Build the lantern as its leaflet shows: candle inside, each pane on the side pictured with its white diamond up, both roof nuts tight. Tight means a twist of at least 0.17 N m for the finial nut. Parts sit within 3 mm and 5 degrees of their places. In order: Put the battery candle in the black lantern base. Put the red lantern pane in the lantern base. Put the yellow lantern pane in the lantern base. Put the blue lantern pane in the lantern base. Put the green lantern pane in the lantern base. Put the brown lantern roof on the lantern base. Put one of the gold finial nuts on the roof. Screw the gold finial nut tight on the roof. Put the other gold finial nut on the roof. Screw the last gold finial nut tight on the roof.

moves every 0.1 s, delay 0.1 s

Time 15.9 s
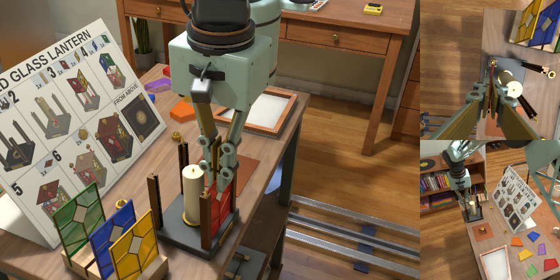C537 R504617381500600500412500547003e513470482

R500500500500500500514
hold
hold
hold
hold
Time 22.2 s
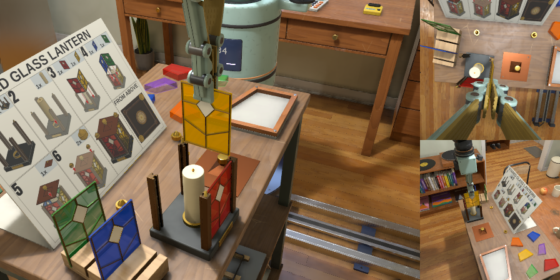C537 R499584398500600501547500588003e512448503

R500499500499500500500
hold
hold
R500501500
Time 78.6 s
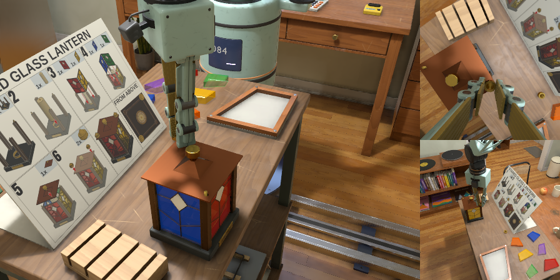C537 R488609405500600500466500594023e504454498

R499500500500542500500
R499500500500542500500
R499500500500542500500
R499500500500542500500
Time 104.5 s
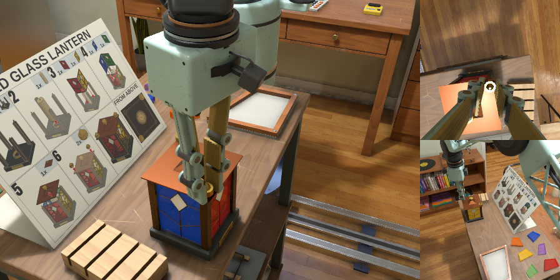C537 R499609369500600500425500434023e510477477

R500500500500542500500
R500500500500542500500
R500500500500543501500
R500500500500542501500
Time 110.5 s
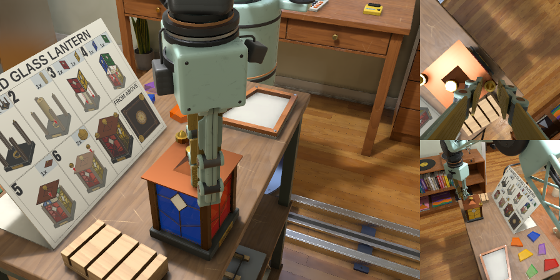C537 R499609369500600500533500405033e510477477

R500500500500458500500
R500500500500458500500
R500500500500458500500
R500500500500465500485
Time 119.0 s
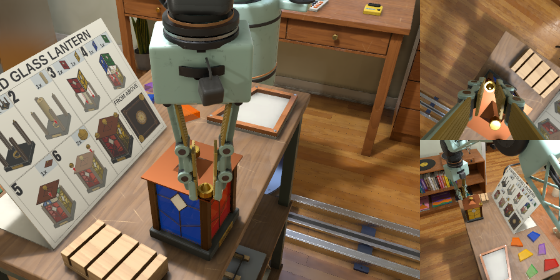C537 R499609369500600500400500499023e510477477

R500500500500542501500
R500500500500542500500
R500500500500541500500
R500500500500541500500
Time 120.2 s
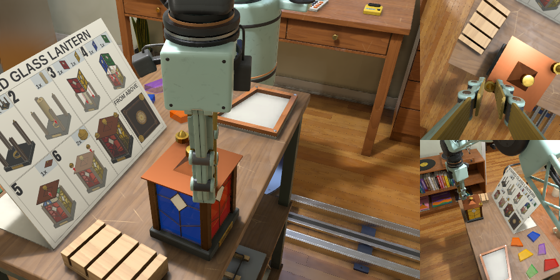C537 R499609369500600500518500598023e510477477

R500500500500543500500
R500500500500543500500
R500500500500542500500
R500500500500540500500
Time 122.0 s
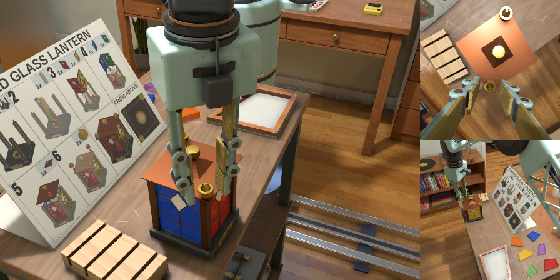C537 R499609369500600500593500536044e510477477

R500456500
R500454500
R500462500
R500474500
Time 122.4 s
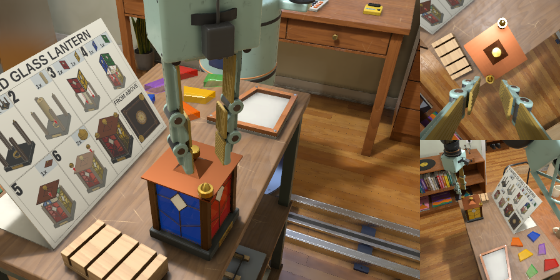C537 R499594369500600499593500536044e511471481

R500488500
hold
hold
hold
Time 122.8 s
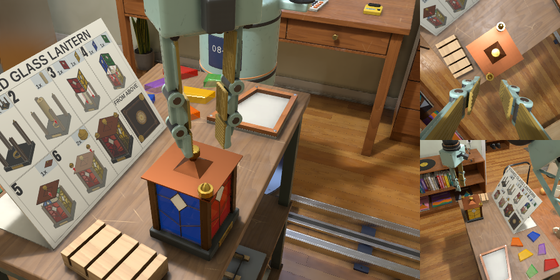C537 R499586369500600500593500536044e511469483

hold
hold
hold
hold
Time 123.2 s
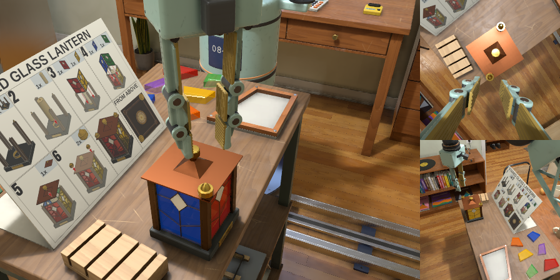C537 R499587369500600500593500536044e511470482

hold
hold
hold
hold
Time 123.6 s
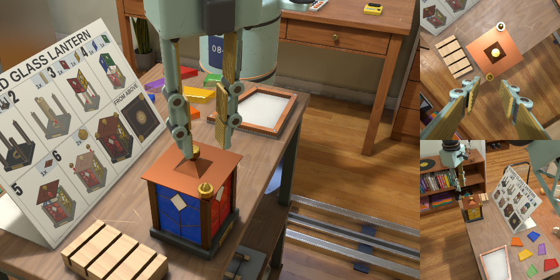C537 R499587369500600500593500536044e511470482

done
